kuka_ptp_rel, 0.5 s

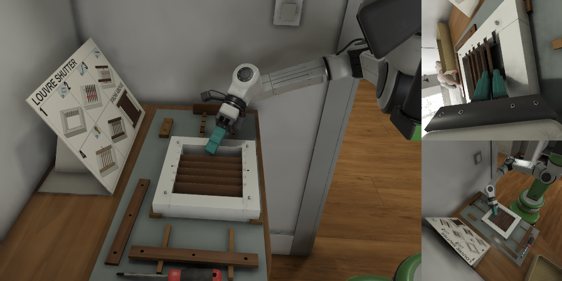R joints 108 79 -113 100 -52 51 -16, 679 -229 61, 46 61 -64, -6 -70 -71, 12. Torso joints 364. Base. Camera 706 558 617, -3 -83 -56, -100 2 2

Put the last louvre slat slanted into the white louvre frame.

PTP_REL {A1 0.64, A2 8.30, A3 4.26, A4 -6.40, A5 -2.65, A6 3.84, A7 -4.84}
GRIP(19.8)
